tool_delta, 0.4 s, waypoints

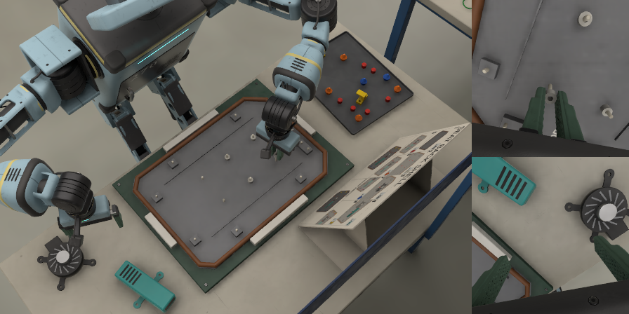R -386 1302 526, 1 100 0, -97 1 -24, 110. L 75 1390 782, 0 100 0, -79 0 61, 15. Base. Camera 1438, -2 87 49, 100 3 0

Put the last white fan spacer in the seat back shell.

R500500500 L500500518500500500485 B500500500
